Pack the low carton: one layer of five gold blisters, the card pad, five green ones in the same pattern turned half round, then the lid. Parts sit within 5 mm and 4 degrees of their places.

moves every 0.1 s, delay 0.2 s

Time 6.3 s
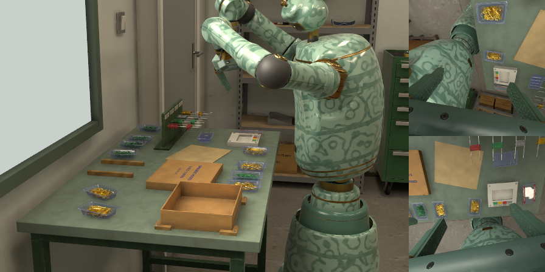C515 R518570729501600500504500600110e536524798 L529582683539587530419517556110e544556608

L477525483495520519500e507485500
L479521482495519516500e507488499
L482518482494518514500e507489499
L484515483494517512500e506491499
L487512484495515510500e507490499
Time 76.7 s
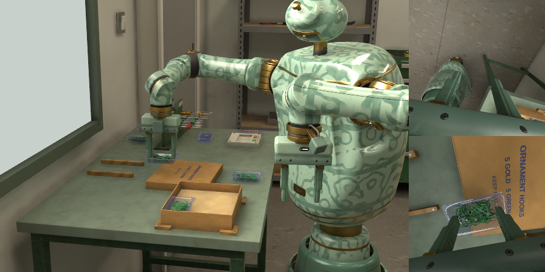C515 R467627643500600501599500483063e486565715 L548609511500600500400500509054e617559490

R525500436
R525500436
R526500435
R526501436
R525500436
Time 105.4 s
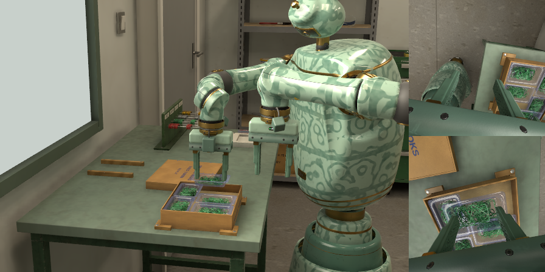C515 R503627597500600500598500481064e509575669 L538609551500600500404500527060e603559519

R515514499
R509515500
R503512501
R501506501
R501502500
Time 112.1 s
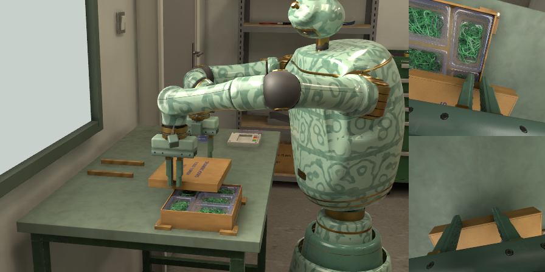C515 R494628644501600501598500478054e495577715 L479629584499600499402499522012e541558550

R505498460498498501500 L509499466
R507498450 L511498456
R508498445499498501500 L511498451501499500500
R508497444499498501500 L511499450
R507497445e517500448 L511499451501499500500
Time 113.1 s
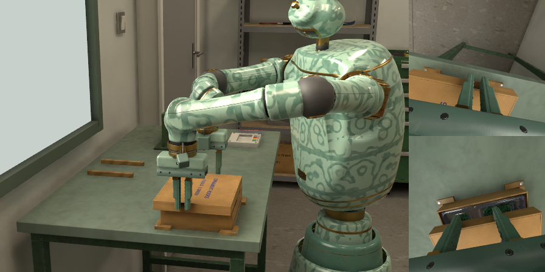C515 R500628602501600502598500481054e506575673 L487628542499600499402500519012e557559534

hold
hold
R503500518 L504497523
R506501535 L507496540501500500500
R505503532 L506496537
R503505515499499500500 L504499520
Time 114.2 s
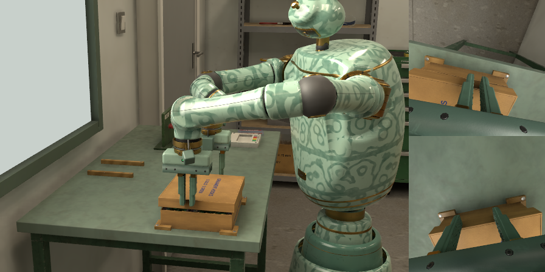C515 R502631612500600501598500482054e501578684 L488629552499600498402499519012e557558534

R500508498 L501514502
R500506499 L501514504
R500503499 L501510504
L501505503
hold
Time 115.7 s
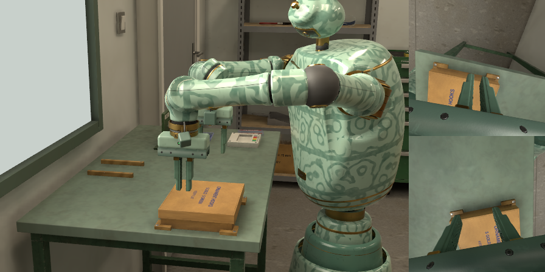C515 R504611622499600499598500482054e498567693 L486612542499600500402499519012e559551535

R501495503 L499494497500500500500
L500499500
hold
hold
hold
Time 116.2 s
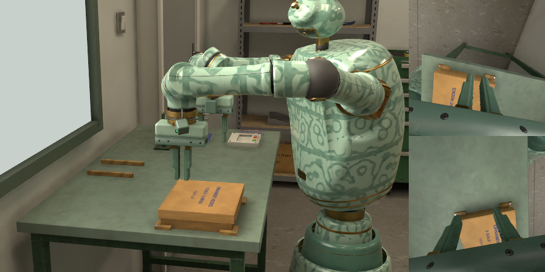C515 R504608624500600500598500482054e497565695 L486608539499600500402500519012e558550535

hold
hold
hold
hold
hold
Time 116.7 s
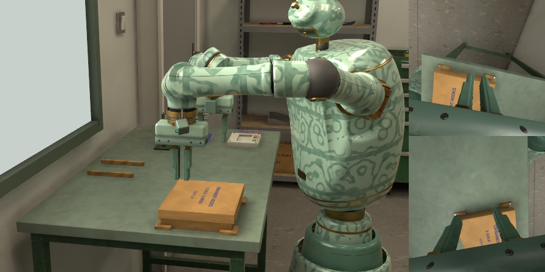C515 R504608624500600500598500482054e497565695 L486608539499600500402499519012e558550535

hold
hold
hold
hold
hold
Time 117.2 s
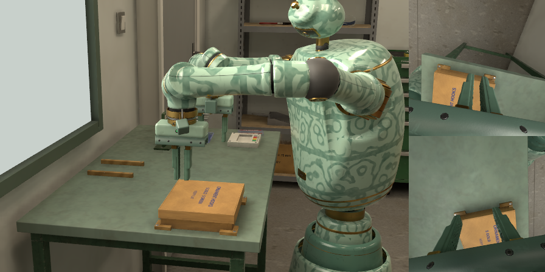C515 R504608624500600500598500482054e497565695 L486608539499600500402499519012e558550535

done
